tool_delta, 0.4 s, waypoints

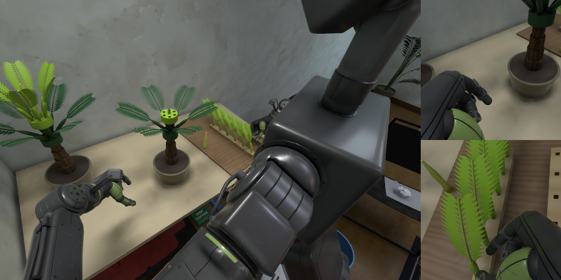R 277 654 776, -31 65 -70, -64 40 66, 12, tips 15 28 124, 15 66 126, 6 43 74, -10 40 66, -22 39 60. L -195 536 352, 45 87 22, 42 1 -91, 40, tips 15 -9 124, 15 -85 125, 7 -43 74, -10 -40 66, -21 -39 59. Base. Camera 745, 6 66 75, 100 -9 0

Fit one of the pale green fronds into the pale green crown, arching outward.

R498498533499500501501t500500500i500500500m500500500r500500500l500500500 L500500500500500500501t500501500i500500500m500500500r500500500l500500500 B500500500
